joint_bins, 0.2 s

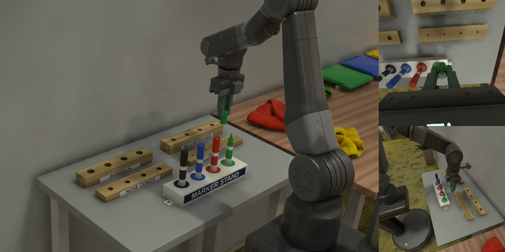R joints 14 34 85 0 60 -14, 522 -180 191, 0 0 -100, 1 -100 0, 20. Torso joints 492. Base. Camera -517 1135 960, 60 -67 -44, -72 -69 8

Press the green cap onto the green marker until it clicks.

125 112 148 128 124 131 21 128 128 128 128
